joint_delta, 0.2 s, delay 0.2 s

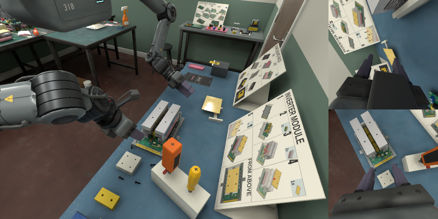R joints 15 60 -37 126 -61 -19 -124, 354 -176 169, 18 49 -85, 94 -34 0, 50. L joints 36 54 -109 112 58 -39 -66, 432 220 104, 87 -11 -48, -37 49 -79, 58. Torso joints 515. Base. Camera 579 -473 584, -29 70 -65, 91 41 4

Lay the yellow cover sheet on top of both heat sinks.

R500500500500500500500500 L415434567331618582760500 B500500500
